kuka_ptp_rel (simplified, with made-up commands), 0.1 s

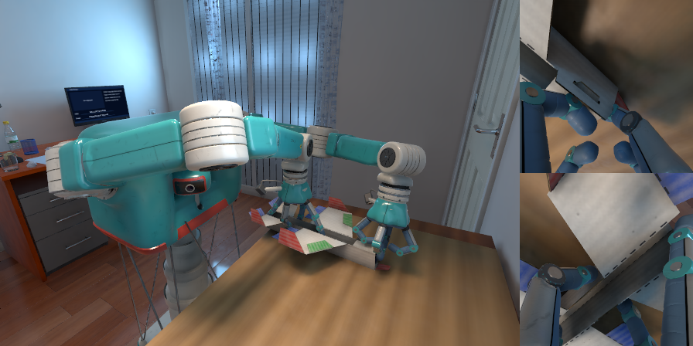R joints 112 18 -90 91 107 -73 12, 373 62 843, -1 -1 -100, 17 99 -1, 26, tips 0 -20 122, 83 0 119, 0 19 122, -82 0 119. L joints 89 19 -59 47 89 -87 -55, 591 28 842, -4 -26 -97, 15 95 -26, 6, tips 0 0 123, 20 0 91, 0 -20 91, -19 0 91. Torso joints 316. Base. Camera 615 -522 1220, -48 81 -34, 87 50 -3

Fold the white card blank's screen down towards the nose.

R: GRIP(11.8)
L: PTP_REL {A1 0.48, A2 -0.70, A3 0.06, A4 -1.80, A5 0.03, A6 -0.08, A7 -0.96}
L: GRIP(6.7)
